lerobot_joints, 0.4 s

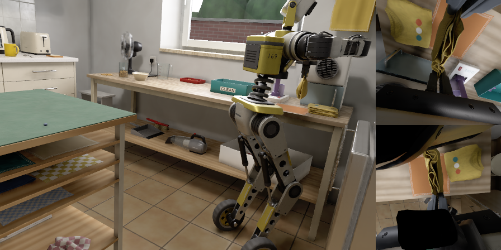R joints 93 -12 -83 89 83 -89 53, 329 178 996, 15 16 -97, 74 -67 0, 5. L joints 94 59 -86 122 80 -102 -71, 408 267 996, 20 22 -96, -75 67 0, 7. Torso joints 396. Base. Camera -785 -1204 1121, 29 92 -28, 96 -28 8
{"right_j1.pos": 93.3, "right_j2.pos": -12.2, "right_j3.pos": -83.3, "right_j4.pos": 89.4, "right_j5.pos": 82.6, "right_j6.pos": -88.5, "right_j7.pos": 53.3, "right_grip.pos": 4, "left_j1.pos": 94.5, "left_j2.pos": 59.3, "left_j3.pos": -85.5, "left_j4.pos": 121.9, "left_j5.pos": 80.1, "left_j6.pos": -101.6, "left_j7.pos": -71.1, "left_grip.pos": 6, "t1.pos": 395.9, "forward.pos": 0.0, "left.pos": 0.0, "turn_left.pos": 0.0}

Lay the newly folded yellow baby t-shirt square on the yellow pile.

{"right_j1.pos": 93.3, "right_j2.pos": -12.2, "right_j3.pos": -83.3, "right_j4.pos": 89.5, "right_j5.pos": 82.6, "right_j6.pos": -88.6, "right_j7.pos": 53.5, "right_grip.pos": 3, "left_j1.pos": 94.5, "left_j2.pos": 59.3, "left_j3.pos": -85.5, "left_j4.pos": 121.9, "left_j5.pos": 80.1, "left_j6.pos": -101.6, "left_j7.pos": -71.3, "left_grip.pos": 4, "t1.pos": 396.0, "forward.pos": 33.6, "left.pos": 0.0, "turn_left.pos": 0.0}
